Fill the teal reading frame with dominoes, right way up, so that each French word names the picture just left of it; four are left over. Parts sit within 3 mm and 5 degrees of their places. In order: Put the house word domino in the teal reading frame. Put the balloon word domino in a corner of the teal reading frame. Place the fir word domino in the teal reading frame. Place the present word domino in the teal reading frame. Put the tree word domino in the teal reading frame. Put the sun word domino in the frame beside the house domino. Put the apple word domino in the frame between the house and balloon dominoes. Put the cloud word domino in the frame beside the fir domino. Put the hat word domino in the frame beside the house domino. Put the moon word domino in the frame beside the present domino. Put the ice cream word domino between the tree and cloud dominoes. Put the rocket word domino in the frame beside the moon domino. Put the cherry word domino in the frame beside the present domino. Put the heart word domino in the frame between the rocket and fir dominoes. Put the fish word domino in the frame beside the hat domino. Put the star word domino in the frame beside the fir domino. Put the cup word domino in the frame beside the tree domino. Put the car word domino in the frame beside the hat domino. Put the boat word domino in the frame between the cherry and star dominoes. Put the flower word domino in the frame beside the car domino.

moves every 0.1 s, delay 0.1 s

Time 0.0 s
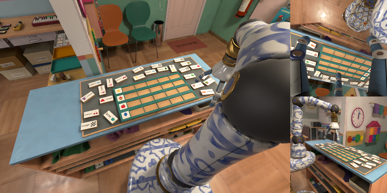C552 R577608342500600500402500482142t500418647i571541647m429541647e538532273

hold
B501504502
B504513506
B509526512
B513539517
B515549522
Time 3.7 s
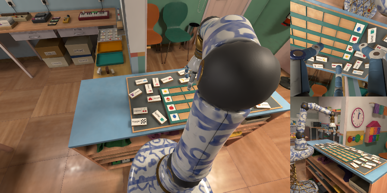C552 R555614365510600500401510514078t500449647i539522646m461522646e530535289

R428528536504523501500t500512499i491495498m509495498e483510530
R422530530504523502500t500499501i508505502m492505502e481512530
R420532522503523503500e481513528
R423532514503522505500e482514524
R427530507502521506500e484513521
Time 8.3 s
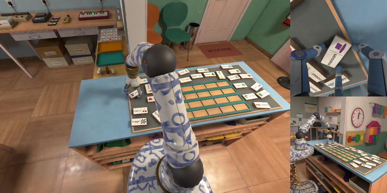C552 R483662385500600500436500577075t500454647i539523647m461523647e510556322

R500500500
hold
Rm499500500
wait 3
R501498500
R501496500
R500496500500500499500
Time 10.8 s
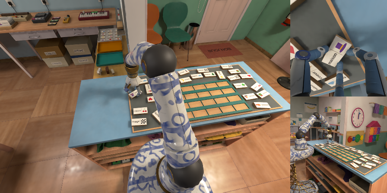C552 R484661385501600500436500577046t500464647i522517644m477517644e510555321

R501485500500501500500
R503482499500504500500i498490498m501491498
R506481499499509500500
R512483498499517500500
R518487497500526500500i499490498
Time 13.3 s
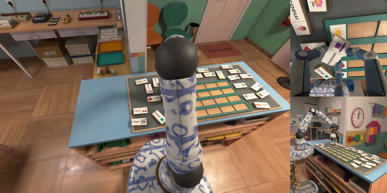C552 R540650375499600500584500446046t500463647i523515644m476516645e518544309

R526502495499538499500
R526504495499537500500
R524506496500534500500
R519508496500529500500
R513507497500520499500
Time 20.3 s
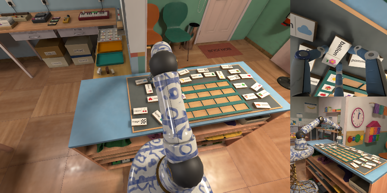C552 R524661410500600500599500510049t500464647i525517646m475517645e516568335

R500498500t500514496i491492496m509492496
R500494500i492492496m509491496
R501490500i493492497m507492497
R501485499
R503482495500497500500
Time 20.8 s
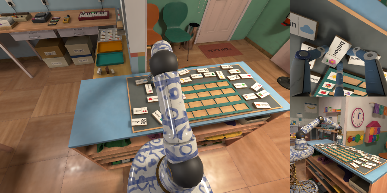C552 R524657410500600500599500510046t500464647i522517645m477517645e516567334

R507481487500491500500
R513483476500483500500
R520487464500475500500
R525492455499468500500
R529496450499465500500
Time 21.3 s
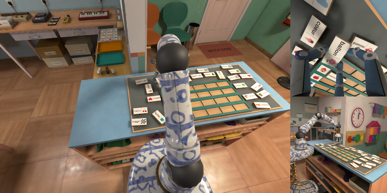C552 R532650395500600500589500545046t500464647i522517645m478517645e522553322

R529498448499463500500
R530499447499463500500
R530500447499463499500
R530501448499462499500
R529502448499462500500
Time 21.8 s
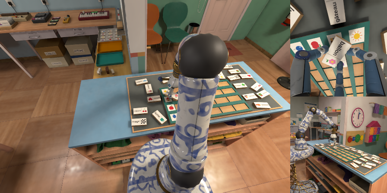C552 R547650368500600500541500591046t500464647i522517645m478517645e532540303

R529504448499463500500
R527506452499467500500
R523508460498472500500
R517508471498480499500
R510506484499488499500
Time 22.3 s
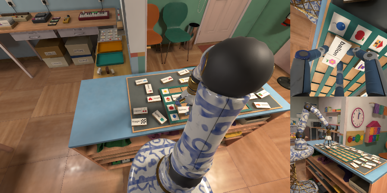C552 R560653345500600499487501599046t500464647i522517645m478517645e537535290

R504503493
R502501498
R501500500499500500500
R500500500
R500500500500500500500
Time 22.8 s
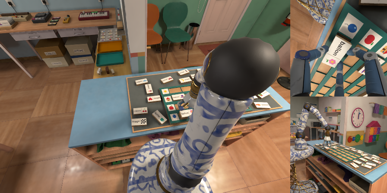C552 R561654343501600498482502598046t500464647i522517645m478517645e538535290

hold
hold
R499503501499500500500
R498506502
R499508502499500499500
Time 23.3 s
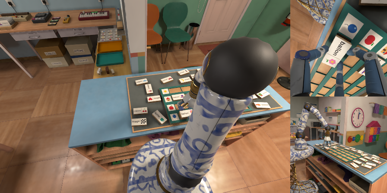C552 R561656343501600497482503598046t500464647i522517645m478517645e538536292

R500508501
R500507500499500500500
R500506500
hold
R500501500
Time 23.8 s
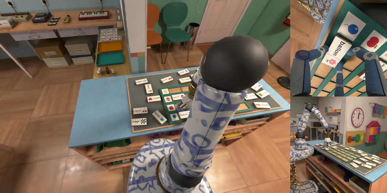C552 R561659344501600496482504598045t500464647i522517645m478517645e538537295

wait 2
R500499500t500510498i495494498m505494498
Rt500503499i498498499m502498499
Rt500499500i501500500m499500500
Rt500499500m498500500
Rt500499500i502501500m498501500
R500499500t500498500i503501500m497501500
R500497500t500495500i508503501m492503501
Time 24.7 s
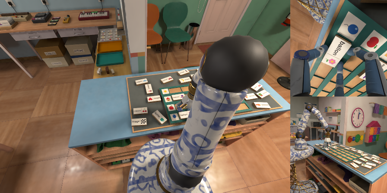C552 R561659344501600496482504598051t500461647i524519645m476519645e538537295

R500495500i510503501m491502501
R500490500t500499499i509502501m492501501
R498487502t500501500i506500501m495500501
R492485508m497500501
R485486516
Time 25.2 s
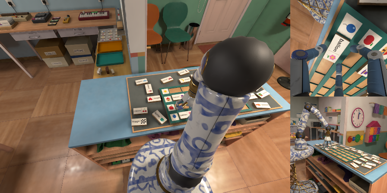C552 R559653345501600496482504598065t500459647i535521646m466520646e537536292

R474488527500499501500m499500500
R465492537501498501500m499500500
R459496543501498500500
R456499546501498500500
R455500547501498501500
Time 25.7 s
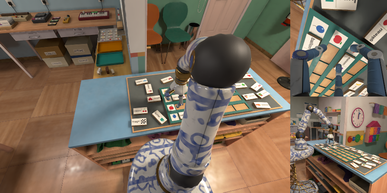C552 R541650364502600497480504598066t500459647i535520647m465520646e532539301

R455501547501498501500e482516532
R456501547502498501500
R455500547502498501500
R456500547502498501500
R456502547502498501500
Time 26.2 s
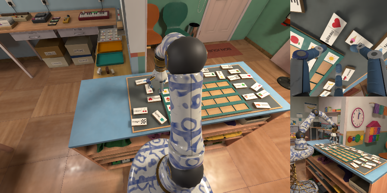C552 R517650389501600498476502597066t500459647i535520647m465520646e523550319

R456505547501498501500
R458508546501498501500
R463510540502498501500
R470510532
R482509520502499500500
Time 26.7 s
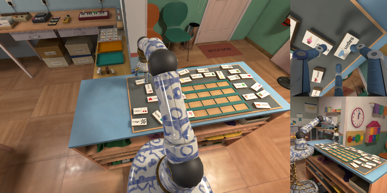C552 R496654412500600499473501596066t500459647i535520647m465520646e513569335

R492507511
R497503504
hold
hold
hold
R501503500
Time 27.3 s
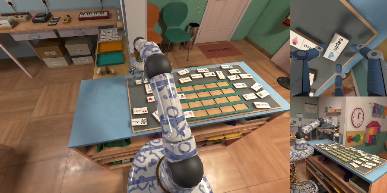C552 R494655414500600500473500596066t500459647i535520647m465520646e512573337

R501508500
R500510500
R500510499500499500500
R500509499
R501507500
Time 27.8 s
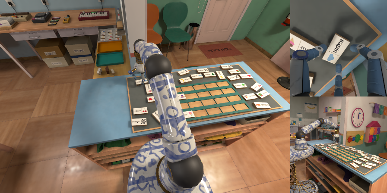C552 R494660414500600500472500596066t500459647i535520647m465520646e512574338

R500504500
R500501500
hold
hold
Rt500506500i495497500m505497500
Rt500512500i491494500m509494500
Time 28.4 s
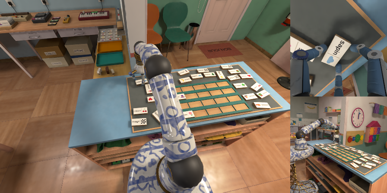C552 R494661414500600500472500596064t500460647i534520647m466520647e512574338

Rt500513500i490494500m510494500
Rt500502499i498499499m502499499
Rt500506497i495495497m505495497
Rt500510496i491491496m509492496
Rt500512496i490491496m510491496
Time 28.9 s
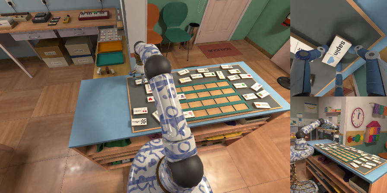C552 R494661414500600500472500596052t500464647i528518646m472518646e512574338

Rt500514496i488491496m511492496
R500498500i490492496
R500495500
R500490500i496492498m505492498
R501485499
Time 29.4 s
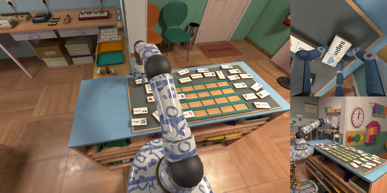C552 R494659414500600500472500596044t500464647i521517644m479517644e512574338

R506482497m502491498
R515481493i498491498
R529483488500501500500
R543487481i495492498m505492498
R554492476500501500500
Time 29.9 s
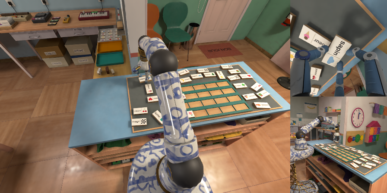C552 R506651409500600501473499596044t500464647i521517644m479517644e518563332

R560496474499502500500
R562498473
R562499473500501500500
R562499472500501499500
R562500472499502499500
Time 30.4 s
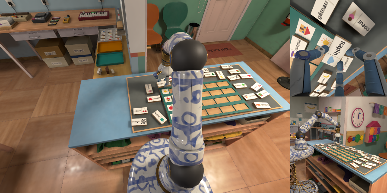C552 R538650394500600501475499597044t500464647i520517645m479517644e532551321

R562500473
R562500473499502500500
R562499473
R562500473500502499500
R562500473
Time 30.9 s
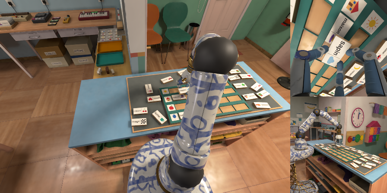C552 R571650380500600500478500598044t500464647i520517645m479517644e544547314

R562500472
R562500472500501500500
R562501473500502500500
R561502473499502499500
R561504473499502499500
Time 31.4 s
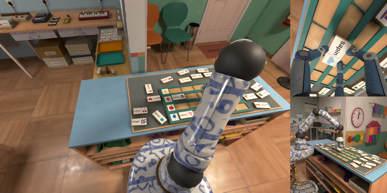C552 R604650365499600500480500598044t500464647i520517645m479517644e558548311

R556507476
R548508479
R534507485500501499500
R519505492
R508504497
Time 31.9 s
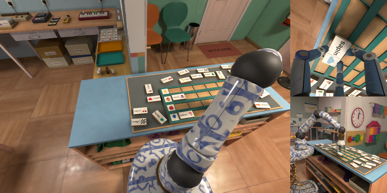C552 R626654355500600500482500598044t500464647i520517645m479517644e569554311

hold
hold
R499499500
hold
hold
R500503500
